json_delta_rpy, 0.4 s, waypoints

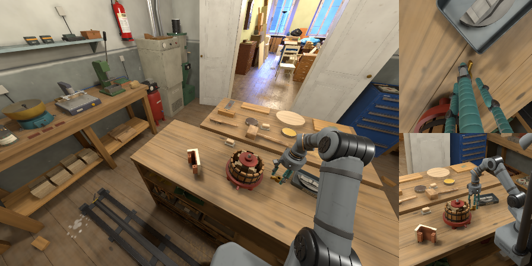R 621 -6 38, 0 0 -100, -22 -98 0, 56. Base. Camera 14 209 761, 66 36 -66, 48 -88 0

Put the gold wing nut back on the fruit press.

{"arm": {"position": {"x": -0.2, "y": -0.1, "z": -16.4}, "rotation": {"roll": 0.0, "pitch": -0.1, "yaw": 0.0}}}
